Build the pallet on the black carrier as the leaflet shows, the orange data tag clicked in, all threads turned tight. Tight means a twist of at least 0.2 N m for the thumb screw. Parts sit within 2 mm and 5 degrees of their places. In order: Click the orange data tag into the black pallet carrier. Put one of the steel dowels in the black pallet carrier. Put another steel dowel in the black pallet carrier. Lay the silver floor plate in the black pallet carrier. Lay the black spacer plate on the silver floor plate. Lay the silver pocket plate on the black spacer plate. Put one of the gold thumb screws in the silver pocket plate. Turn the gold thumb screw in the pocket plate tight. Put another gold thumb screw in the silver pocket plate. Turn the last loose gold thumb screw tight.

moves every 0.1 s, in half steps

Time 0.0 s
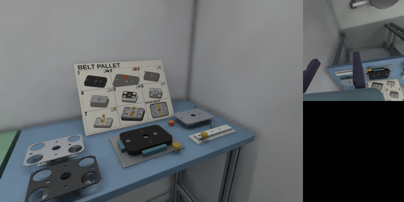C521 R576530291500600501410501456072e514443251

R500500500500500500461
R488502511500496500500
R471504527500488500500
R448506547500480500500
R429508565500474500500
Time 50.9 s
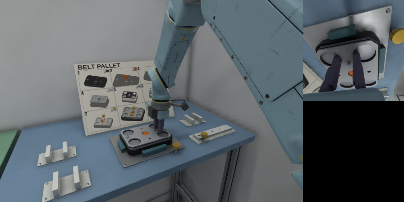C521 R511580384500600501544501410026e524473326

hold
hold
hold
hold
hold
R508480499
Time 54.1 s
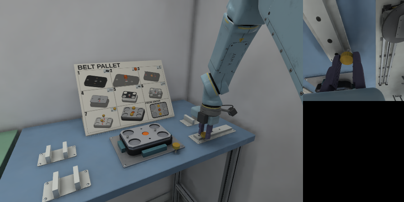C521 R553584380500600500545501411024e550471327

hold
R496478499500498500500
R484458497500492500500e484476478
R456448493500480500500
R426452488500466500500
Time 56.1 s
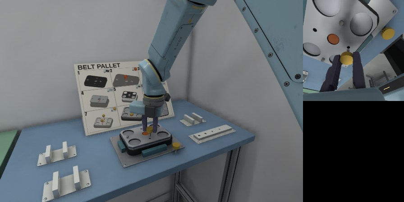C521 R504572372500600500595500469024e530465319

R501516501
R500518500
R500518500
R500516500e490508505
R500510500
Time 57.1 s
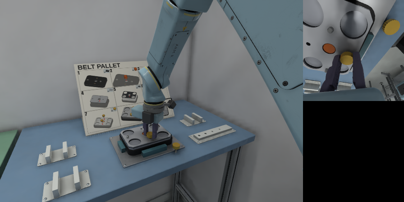C521 R504577371500600500577501437024e524467320

R490504494499616499500
R487504497499616499500e445504481
R486504498499616499500e442508481
R486504501499616499500e445510484
R487504502499616499500e447514488
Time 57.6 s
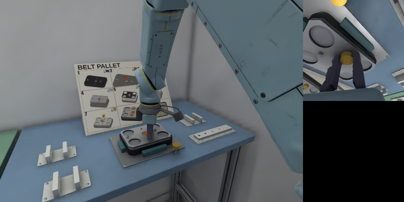C521 R501577370500600501477501403024e511467314

R488504505499616499500e447518488
R491504508499616499500e448522489
R492504509497616500500e447526491
R494504510497616500500
R496506510499616499500
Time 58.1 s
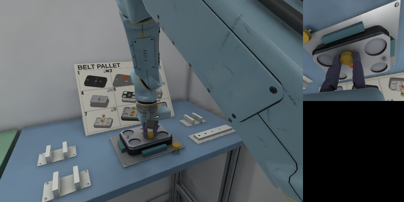C521 R499577372500600501403500478024e496473310

R498506511499616499500
R502506510499618499500
R505506510500616500500
R506506508499616499500e451544495
R510506506499616499500e451548495
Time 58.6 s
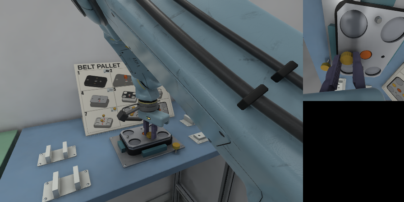C521 R499577375500600501428499570024e484482308

R510506504499618499500e454548494
R511506502499618499500e457550494
R511508499499616499500e459552495
R511508496499616499500
R511508494499616499500
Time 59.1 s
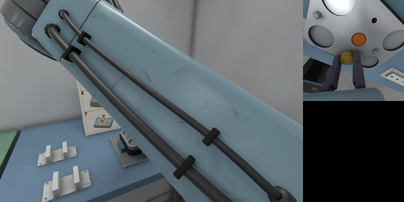C521 R502577376500600501531500595024e473494306

R509508492499618499500
R506508490499618499500
R505508488499616499500e465564491
R503508487499616499500e465568491
R501508487497608497510
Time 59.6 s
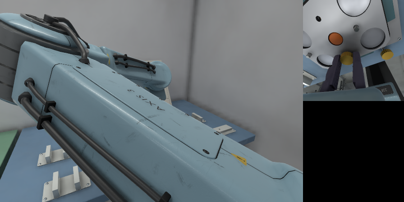C521 R504577373499600501600501504024e464509304

R499508492499568499508
R500508497499522499500
hold
R500502500500492500500
R503502505500452500500
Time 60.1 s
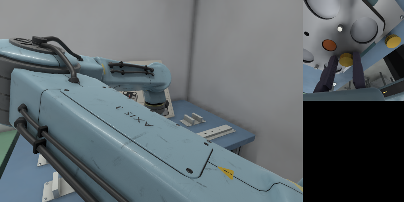C521 R504578372500600500597500476032e462513303

R505500510500406500500
R501498514501388501500
R495498514500384503500e532448512
R492500512499384501500e532454512
R491500510501384501500
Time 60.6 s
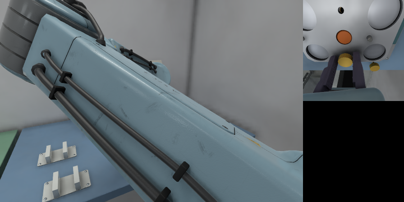C521 R504578375500600500572500570032e470500306

R488498508501384501500
R486498507500386500500
R485498502500386500500
R483498498500386503500e534460506
R486498495500386503500
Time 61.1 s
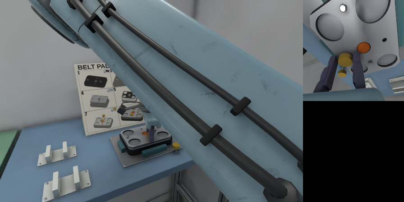C521 R501578376500600500480500598032e480487308

R488500492500386500500
R491500489500384500500
R492500488500386500500
R495498485501384501500
R498498485501386501500e543468506
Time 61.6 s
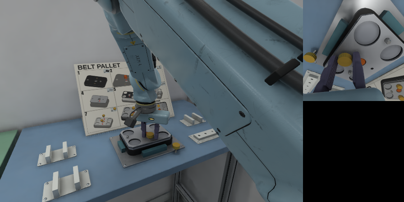C521 R498578374500600500403500526032e492476310

R502498486500384500500e543474506
R505500486500384500500e547476510
R509500487500386500500e549476511
R509498490500386500500e550478512
R512500495499386501500e552484517
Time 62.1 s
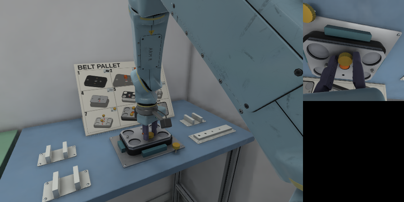C521 R499578370500600500434500425032e505469313

R514500499500394503468e549488517
R510500501501434501500
R503498500500476500500
hold
hold
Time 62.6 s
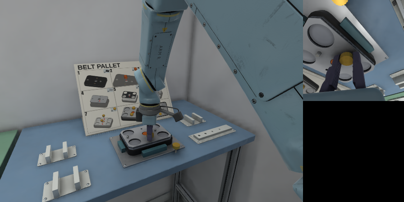C521 R501578370500600500492500400024e512468315

hold
R500498500500502500500
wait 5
R501498499
hold
hold
R496498502500546500500
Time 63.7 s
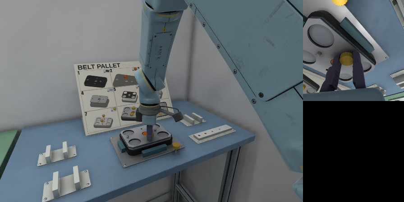C521 R501578370500600500491500400024e512467315

R492498503500594500500
R492498506499610499500
R492498506499610499500
R493498507499610499500e447520485
R495500509499610499500
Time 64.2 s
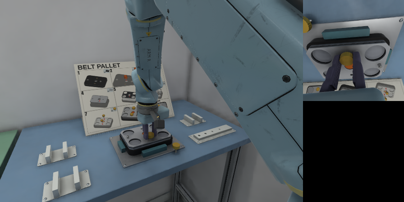C521 R499578372499600500412500453024e500471312

R498500509499608499500
R499500510499612499500
R502500510499610499500
R503500508499608499500e453536490
R506500508499610499500
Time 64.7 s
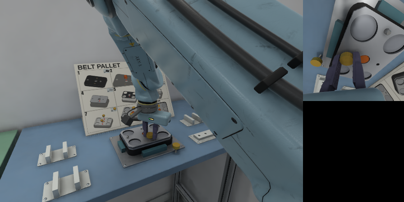C521 R499578374499600500410499544024e487479309

R507500507499610499500
R509500505499608499500
R509502502499610499500
R510502501499610499500e457548491
R510502498499610499500
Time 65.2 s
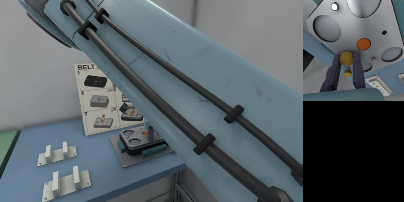C521 R502577376499600501505499600024e476490307

R510502495499610499500
R508502494499612499500
R507502493499610499500
R505504491497610500500e468554493
R504504490497610500500e468558493
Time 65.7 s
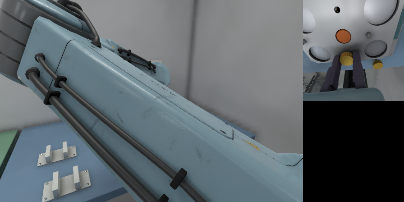C521 R504577374500600501585500553024e467504305

R502502489499610499500
R499502489499610499500
R499502489499602499510
R500502494500564497508
hold
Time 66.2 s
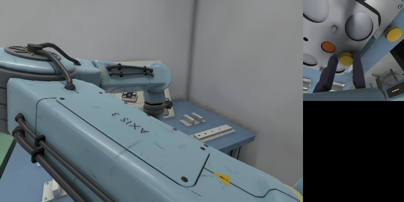C521 R504577371500600501590501456032e461516302

R500502500500502500500
R503502500500492500500
R504502504500452500500
R509500508500410500500
R508498512499392501500e526448513
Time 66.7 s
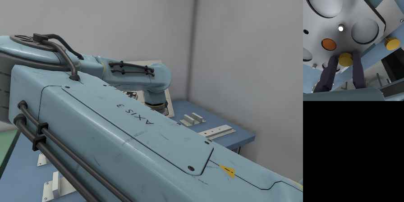C521 R505578372500600501599500490032e463511303

R499500513499390501500
R494500513501392501500
R492498512501392501500
R489498512499390501500
R488498511499388501500e532456509
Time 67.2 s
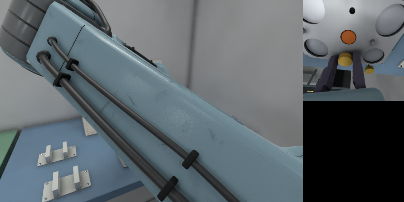C521 R504578376500600500558500582032e472497307

R488498505501392501500
R485500502501392501500
R486498501501390501500
R487498497499390501500
R487498491500390500500
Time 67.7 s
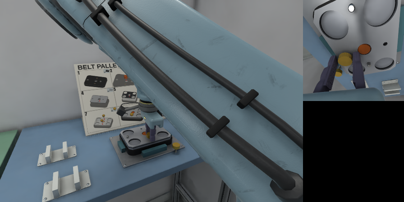C521 R500578376500600500457500591032e482485309

R487500491501390501500e533466502
R491500489500390500500
R495500488500390500500
R496498486500392500500
R499498486501390501500
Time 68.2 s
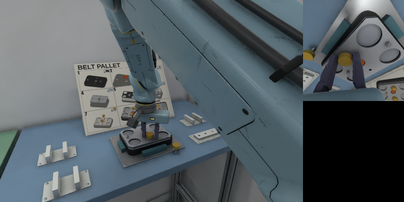C521 R498578373500600500400500507032e493475310

R502500486500390503500
R506498487500390500500
R509498487500390500500e542480507
R509500490500390500500
R514500496501390501500
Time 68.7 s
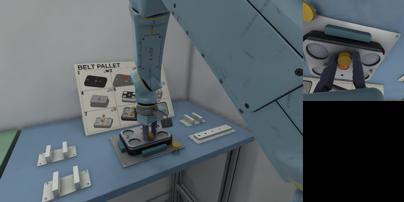C521 R499578370500600500445500416032e506469313

R514498499501400501468
R510498501500438500500
R501500501500478500500
hold
hold
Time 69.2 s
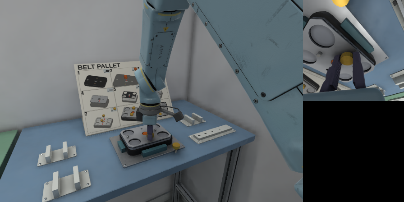C521 R501578370500600500492500400024e513467315

hold
hold
hold
R493502502500548500500
R489502504500596500500
R489502506500612500500e447516485
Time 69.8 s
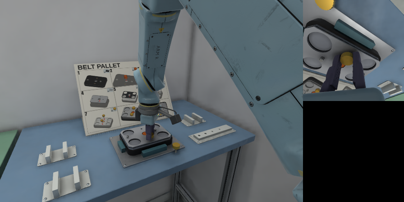C521 R500578370500600501458500409023e509468314

R489502509499612499500e444520485
R491502510499612499500e447522488
R494502510500614500500e448524489
R497502513500614500500
R499502513500614500500
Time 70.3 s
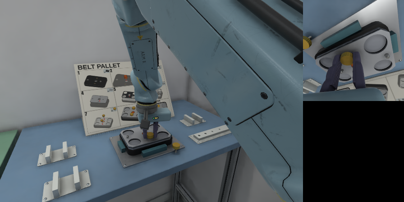C521 R499578372500600500400500492023e495474310

R502504513499612499500
R504504511499612499500
R508504509500612497500e451540492
R509504508500612497500e451544492
R510504506500612497500e456546493
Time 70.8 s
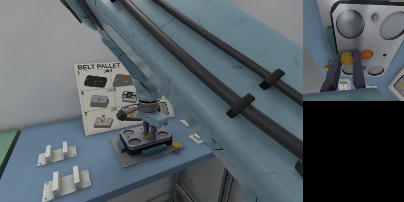C521 R500577375500600500444500583023e483483308

R512504505499612499500e457546494
R513504501499612499500
R513504498499612499500
R512504495499614499500
R511506494499614499500
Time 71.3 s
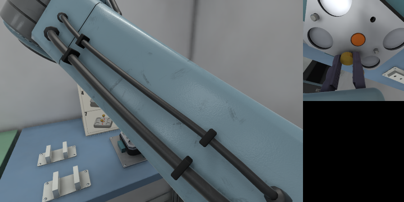C521 R503577375499600500546500589023e473495306

R511506491499612499500e464558492
R509506490499614499500
R506506487500612497500
R503506487500610497500
R501506487497610497500
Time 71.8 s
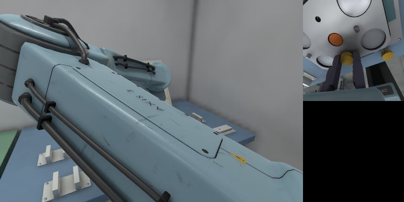C521 R504577373499600501600501504023e464509304

R499506489499604499510
R499506492500566497508e481544491
hold
R500500500500504500500
R501500501500494500500
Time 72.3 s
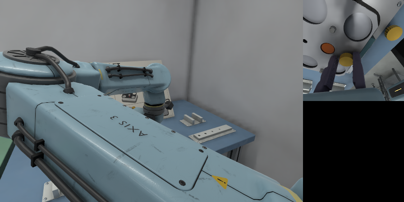C521 R504578371500600500590501455031e461517303

R504500504500452500500
R508500509500410500500
R505498512501394501500
R498498514500390503500e528448511
R495498514499390501500e528454511
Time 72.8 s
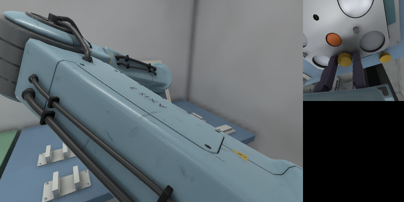C521 R505578374500600500595500531031e466506305

R494500513501390501500e529452510
R491498510501390501500e530452508
R486498509500390500500
R486500507500390500500
R485498502500390503500
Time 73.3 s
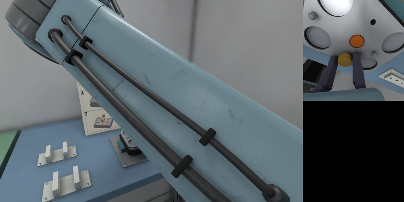C521 R503578376500600500530500596031e475493308

R486498498500390503500
R486498495500388500500e534462504
R487498494500390500500e530466502
R490500491500392500500
R492500488501392501500
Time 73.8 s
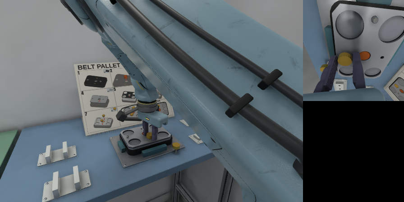C521 R499578376500600500431500573031e485481309

R493500486501390501500
R496498486500390500500
R499498486500390500500
R502498486500388500500e544474507
R506500487500392500500e542478507
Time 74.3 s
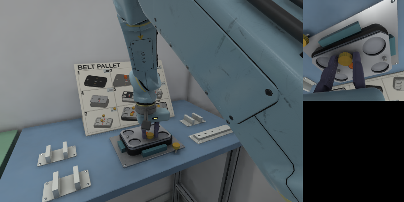C521 R498578371500600500406500465031e498472311

R508500488500392500500e546480511
R511498491500392503500e550480512
R514498496500390503500
R514500499500398500469
R508500499500438500500
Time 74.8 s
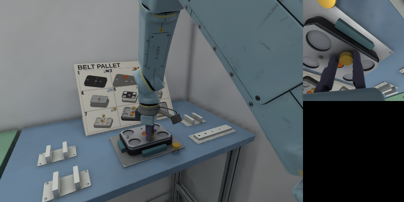C521 R501578369500600500482500402031e511468315

R501500501500480500500
hold
hold
hold
hold
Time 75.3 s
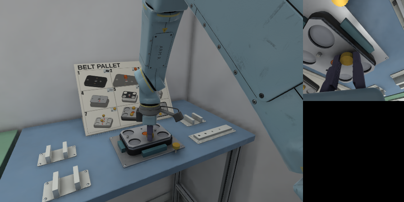C521 R501578370500600500491500400024e512468315

hold
hold
R494500500500548500500
R490500505500594500500
R489500506500608500500
R491500508500610500500e447518485
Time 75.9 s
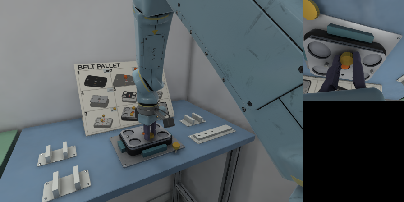C521 R499578371500600500431500427024e506469313

R492502509499612499500
R495502512499612499500
R498502511499612499500
R501502511499608499500
R504502511499610499500e450534490
